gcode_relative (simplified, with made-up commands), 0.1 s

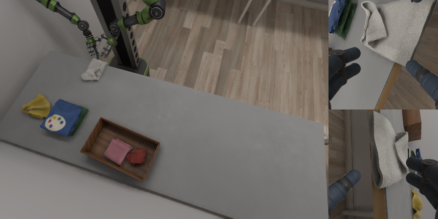R 240 -45 795, 81 53 -26, 30 0 95, 59, tips 0 -39 145, 12 38 147, -12 38 147. L 245 67 845, 84 -27 -47, -53 -29 -80, 60, tips 0 39 146, 12 -38 147, -12 -38 146. Base. Camera 894 734 1835, -33 -9 -94, -28 96 1

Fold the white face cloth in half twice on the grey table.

T1 G91 G1 X0.0 Y0.9 Z-0.3 A0.0 B0.0 C0.0 S60.1
T2 G91 G1 X-1.5 Y-0.6 Z-3.1 A0.8 B-2.0 C-2.4 S59.8
